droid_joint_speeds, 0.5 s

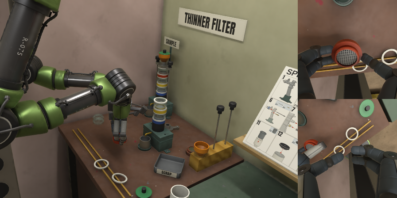R joints -7 -35 134 30 -72 129, 277 -143 177, 0 0 -100, -58 -82 0, 14, tips 0 -16 129, 12 15 130, -12 15 130. L joints -32 -9 98 39 -77 104, 336 -21 74, 0 -1 -100, -24 -97 1, 51, tips 0 34 132, 12 -34 134, -12 -33 133. Torso joints 774. Base. Camera -112 -847 695, 52 74 -42, 83 -56 5

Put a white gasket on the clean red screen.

[-0.90, -0.02, -0.51, -0.41, 0.85, 0.75, 0.89, 0.000, 0.000, 0.000, 0.000, 0.000, 0.000, 0.000, 0.000, 0.000, 0.16, 0.35, 0.20, -0.01, -0.47, 0.32, 0.71, 0.000, 0.000, 0.000, 0.000, 0.000, 0.000, 0.000, 0.000, 0.000, 0.000, 0.000, 0.000, 0.000]
